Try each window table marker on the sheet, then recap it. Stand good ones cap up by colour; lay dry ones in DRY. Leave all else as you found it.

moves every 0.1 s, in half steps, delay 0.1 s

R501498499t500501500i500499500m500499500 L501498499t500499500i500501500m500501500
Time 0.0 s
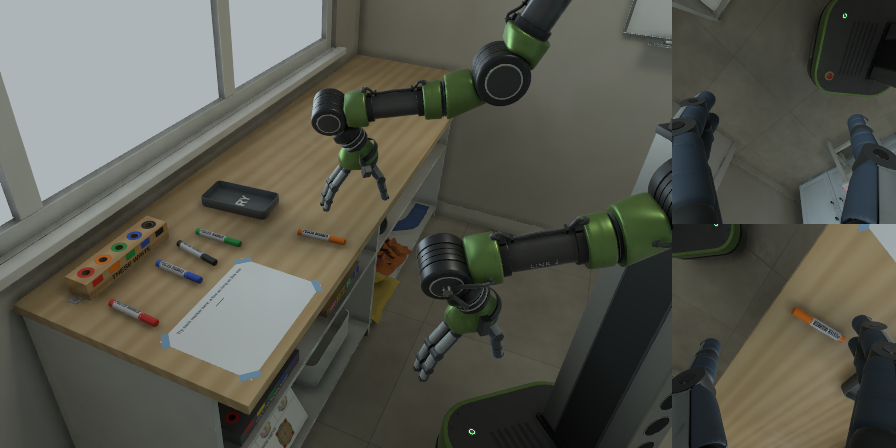C535 R516671523500600500405500469126t500425646i512574647m488574647e581588510 L559681412500600500595500531126t500575645i512426647m488426647e621591403

R497494489501504504500t500509500i500491500m500491500 L503492492506502506500t500491500i500509500m500509500
R487486476504510510500t500512500i500488500m500488500 L504480482517504514500t500488500i500512500m500512500
R473472448510520521500t500511500i500489500m500489500 L507458462534510531500t500489500i500511500m500511500
R457456419514530534500t500510499i500490499m500490499 L509434441551516548500t500489500i500511500m500511500
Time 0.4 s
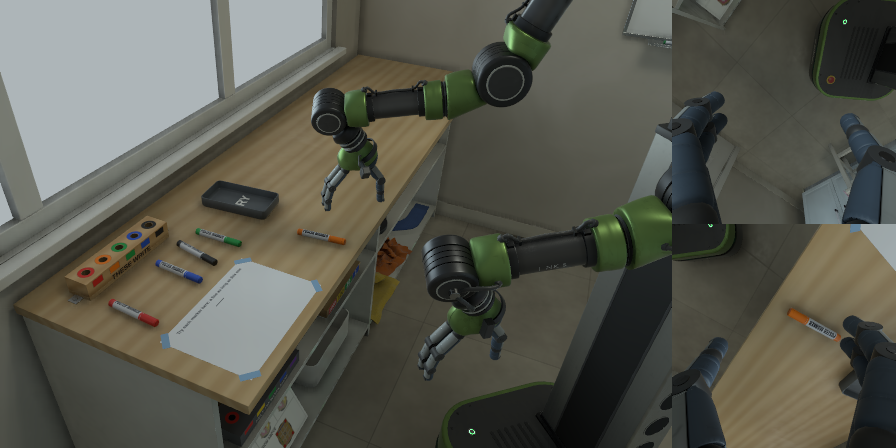C535 R513669520495600503403496474108t500436646i512562647m488562647e582589509 L559678410492599509596505528109t500564646i512438647m488438647e628592401

R447444392514540542500t500511500i500489500m500489500 L510416422559522568500t500489500i500511500m500511500
R444438378511546545500t500511500i500489500m500489500 L510404414560526581500t500489500i500511500m500511500
R447434370507552544500t500512500i500488500m500488500 L510400411552528592500t500489500i500511500m500511500
R453434367503554540500t500511500i500489500m500489500 L508400411542528599500t500489500i500511500m500511500
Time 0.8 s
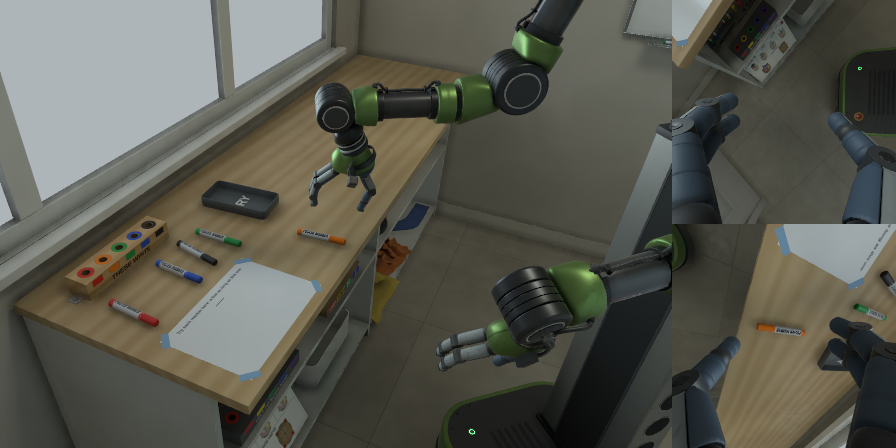C535 R503659500471595515404471499082t500450646i512549647m488549647e587590503 L559662396456577546590539522084t500551646i512450647m488450647e646595400

R457432365497556537500t500511500i500489500m500489500 L506400412526526606500t500489500i500511500m500511500
R464432364491556534500t500511500i500488500m500488500 L505400414512524609500t500489500i500511500m500511500
R474432363486558528500t500512500i500488500m500488500 L505400414498522609500t500489500i500512500m500512500
R482432360483558523500t500512500i500488500m500488500 L506402415485518610500t500488500i500512500m500512500
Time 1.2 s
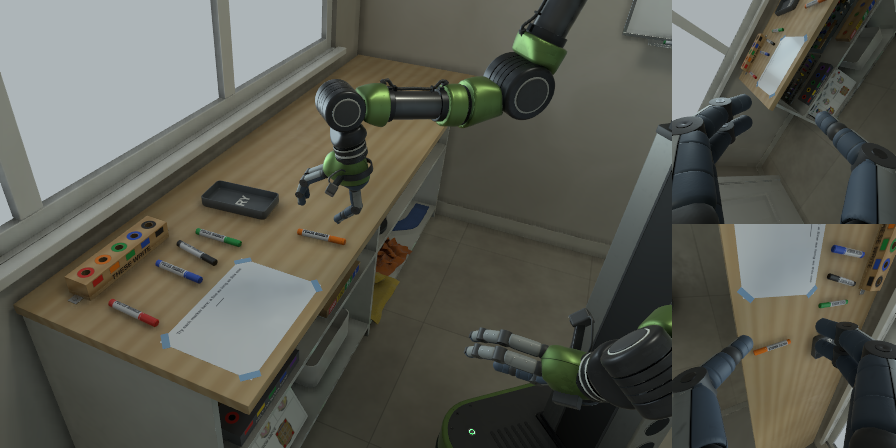C535 R496647476459588525418453531055t500463646i512535647m488535647e586589496 L559643381428531562552584517057t500537646i512464647m488464647e651595403

R489432359480556517500t500512500i500488500m500488500 L505402417471514607500t500488500i500512500m500512500
R496432357476556513500t500507498i500494499m500494499 L505402417458510603500t500493498i500505499m500505499
R502434357473554507500t500523492i500482495m500482495 L503400418446506599500t500477492i500518495m500518495
R509434359470554501500t500508498i500494499m500494499 L503398421436500592500t500494499i500505499m500505499
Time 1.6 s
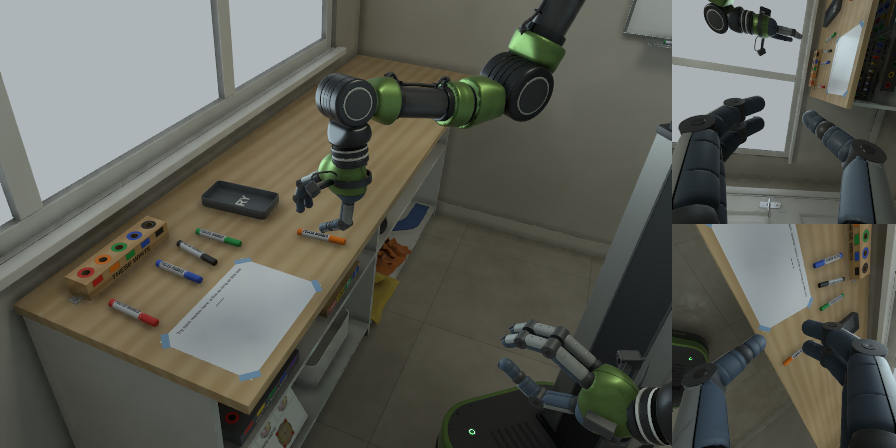C535 R495634447462588527441454566019t500483642i512519645m488519645e581586488 L559623364425495565484598489021t500518642i512480645m488480645e650595403

R515436359469552494500t500520492i500483495m500483495 L502398422426494584500t500480493i500516495m500516495
R521436362468550490500t500491504i500506502m500506502 L502398422419490577500t500508503i500496502m500496502
R526438362469546486500 L503398424413484569500t500509503
R532438364468544481500 L503400426411480560500i500492503m500492503
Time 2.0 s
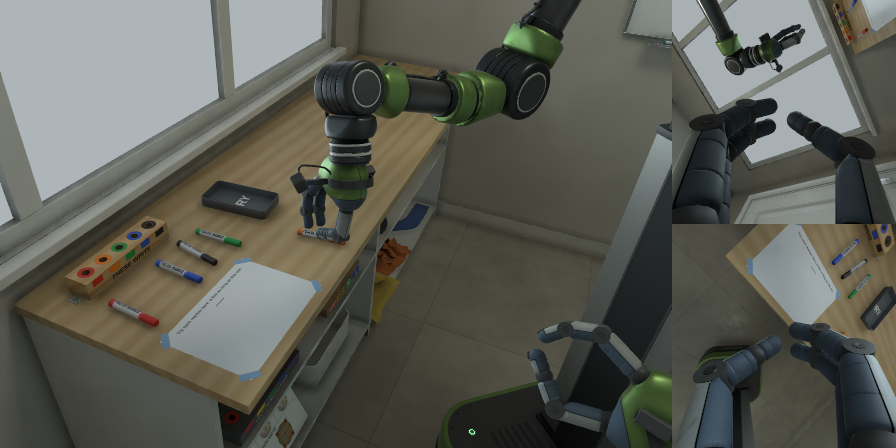C535 R498624425473594521460469586020t500482644i512519645m488519645e575581478 L560607352424492565450571450021t500519644i512481645m488481645e649595402

R537436364469542477500 L505412436421478548500
R542436369468540473500 L504430451433480535500
R540440381470534473500 L503454469457484522500
R534450404476528476500 L501476487477492511500
